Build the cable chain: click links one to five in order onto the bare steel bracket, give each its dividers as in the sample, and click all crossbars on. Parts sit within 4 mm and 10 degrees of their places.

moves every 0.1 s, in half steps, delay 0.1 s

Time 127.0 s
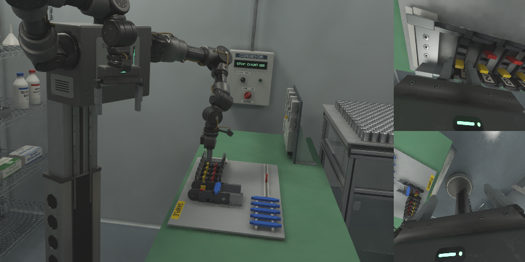C515 R447572561501600500418500442110e397489526 L523663728500600500487500401030e528552774

L497470501
L504448498
L518430490
L542430474
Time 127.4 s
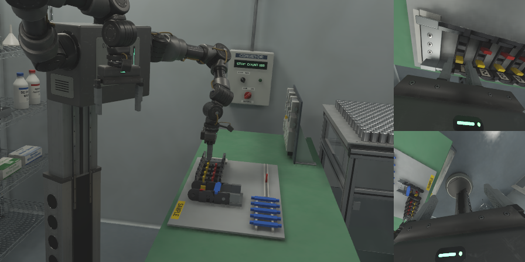C515 R447572561501600500418500442110e397489526 L523656727500600500487500401030e527549776

L574452454
L601478436
L613494429502502501500e560500422
L613500429
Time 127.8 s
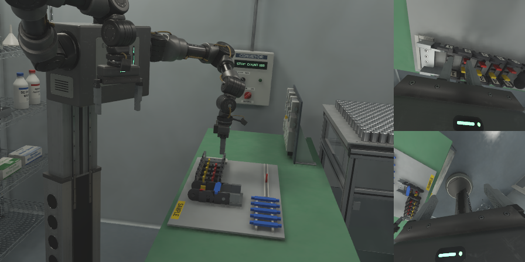C515 R447572561501600500418500442110e397489526 L539648718500600499487499401030e531547771

L616498428
L611498432
L611498432
L608506433
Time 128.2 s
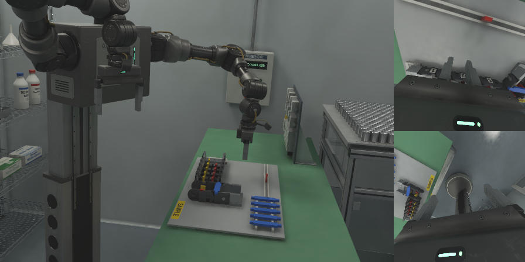C515 R447572561501600500418500442110e397489527 L562648703499600500486500401030e542547754

L602520434
L582540448
L550562470499502497500
L517570492e503536457
